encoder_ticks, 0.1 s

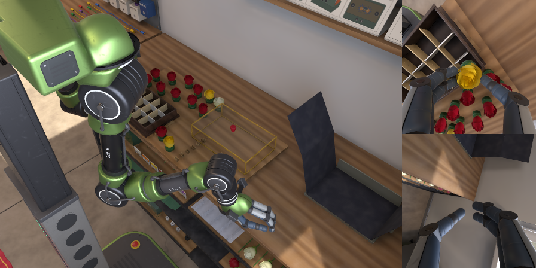R joints 58 -16 138 0 -110 0, 280 -536 247, 42 -66 -62, 33 -52 79, 13, tips 0 -15 146, 12 14 146, -12 14 147. L joints 25 6 99 -13 -68 -159, 511 450 126, 0 0 -100, 71 71 0, 39, tips 0 29 145, 12 -28 146, -12 -27 146. Torso joints 780. Base. Camera -203 -835 1164, 46 53 -71, 74 -68 -3
2708,1862,3623,2050,795,2043,13,0,-15,146,12,14,146,-12,14,147,2336,2121,3178,1896,1274,233,39,0,29,145,12,-28,146,-12,-27,146,780,0,0,2048

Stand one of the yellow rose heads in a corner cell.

2708,1862,3623,2050,795,2043,12,0,-15,146,12,14,146,-12,14,147,2334,2120,3171,1893,1283,237,24,0,21,143,12,-21,145,-12,-21,145,780,0,0,2048
